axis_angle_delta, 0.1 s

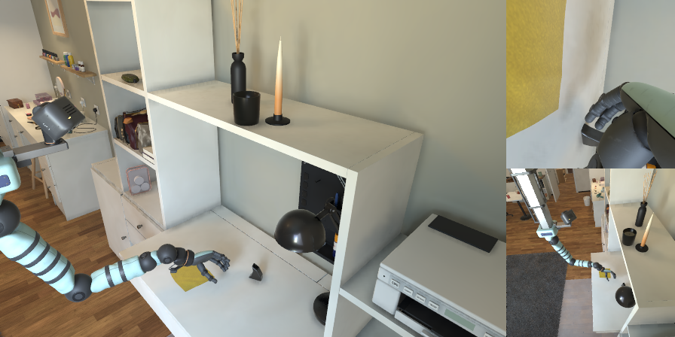R 601 -280 45, 28 -77 -57, 94 35 0, 61, tips 15 9 124, 24 85 126, 5 85 125, -14 86 122, -36 86 110. Base. Camera -12 -1134 1056, 61 65 -45, 73 -68 0

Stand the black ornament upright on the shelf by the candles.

position: 2.6 -0.5 0.0; rotation: 0.18 -0.17 0.97 2.1; gripper: 5.4; thumb: 0.0 0.7 0.0; index: 0.0 -0.3 0.0; middle: 0.0 -0.2 0.0; ring: 0.0 -0.3 0.0; little: 0.1 -0.3 0.0
base: 0.0 0.0 0.0
